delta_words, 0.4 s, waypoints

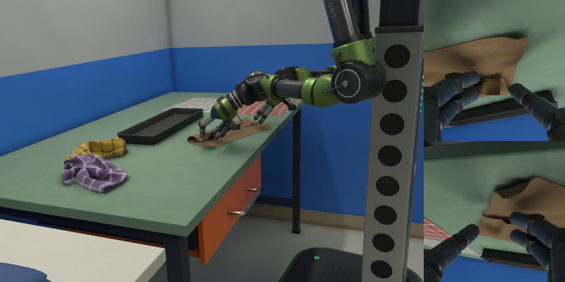R 173 365 1545, -46 77 44, -46 22 -86, 35, tips 0 -27 146, 12 26 147, -12 26 147. L -26 365 1331, -46 77 44, -81 -16 -57, 35, tips 0 27 145, 12 -25 147, -12 -25 147. Base. Camera 1204, -1 28 96, 100 5 0

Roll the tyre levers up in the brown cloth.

R right 22 up 32 away 19 tipnear 7 ccw 18 tipright 22 open 1t500500500i500500500m500500500 L left 18 up 32 near 22 tipnear 22 cw 19 tipright 7 open 1t500500500i500500500m500500500 B500500500
